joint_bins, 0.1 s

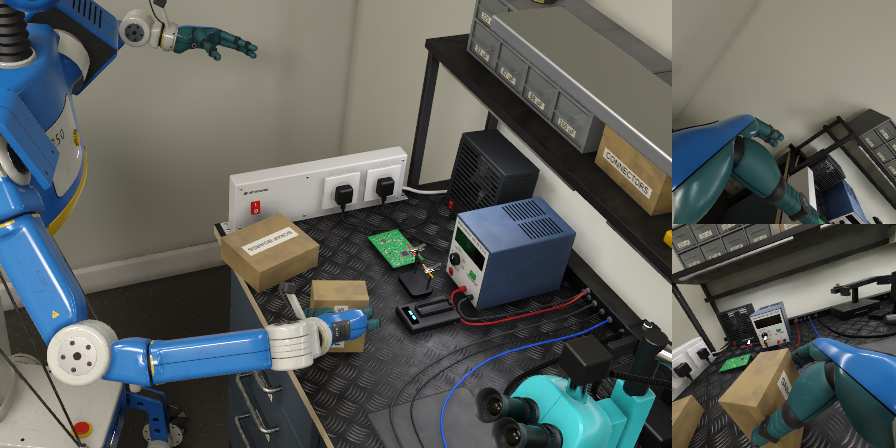R joints 29 35 -11 75 91 -58 9, 654 -169 869, -13 83 -54, 99 15 1, 96, tips 15 -8 124, 21 104 124, 4 102 126. L joints -44 33 47 141 72 -34 88, 377 432 1051, 81 -58 -8, -56 -80 21, 96, tips 15 12 123, 21 -106 124, 4 -106 125. Torso joints 565. Base. Camera 613 -1407 2008, 1 80 -60, 99 5 9

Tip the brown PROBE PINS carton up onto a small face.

128 127 130 124 132 127 124 215 128 128 128 128 128 128 128 128 128 128 128 128 128 128 128 128 255 128 128 128 128 128 128 128 128 128 128 128 128 128
